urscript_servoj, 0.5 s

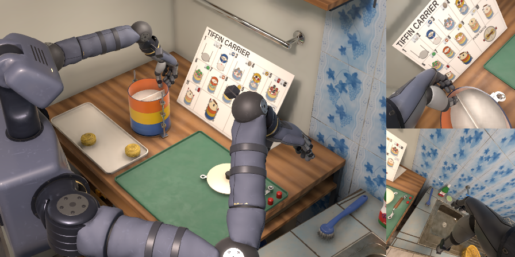R joints 84 46 -53 104 -117 99 -134, 569 -227 392, 0 0 -100, 100 0 0, 96, tips 15 -12 123, 21 106 124, 4 106 125, -13 107 122, -28 104 102. L joints 66 61 -63 64 77 -64 2, 612 503 151, -19 -2 -98, -98 -2 19, 16, tips 15 -31 125, 21 -62 126, 4 -62 125, -12 -62 121, -28 -64 109. Torso joints 710. Base. Camera -93 -1064 1332, 36 69 -63, 88 -47 -1
servoj([1.4724, 0.8083, -0.9287, 1.8191, -2.0345, 1.7335, -2.3329]) # right
rq_move(0) # right
set_thumb([0.015, -0.012, 0.123]) # right
set_index([0.021, 0.106, 0.124]) # right
set_middle([0.004, 0.106, 0.125]) # right
set_ring([-0.013, 0.107, 0.122]) # right
set_little([-0.028, 0.104, 0.102]) # right
servoj([1.1542, 1.0603, -1.1061, 1.1190, 1.3521, -1.1114, 0.0393]) # left
rq_move(214) # left
set_thumb([0.015, -0.031, 0.125]) # left
set_index([0.021, -0.062, 0.126]) # left
set_middle([0.004, -0.062, 0.125]) # left
set_ring([-0.012, -0.062, 0.121]) # left
set_little([-0.028, -0.064, 0.109]) # left
set_torso([0.710])
set_base([0.000, 0.000, 0.0000])

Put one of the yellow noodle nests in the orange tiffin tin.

servoj([1.1950, 1.0836, -1.0794, 1.1510, 1.3634, -1.1723, 0.0331]) # left
set_thumb([0.015, -0.031, 0.124]) # left
set_middle([0.005, -0.061, 0.125]) # left
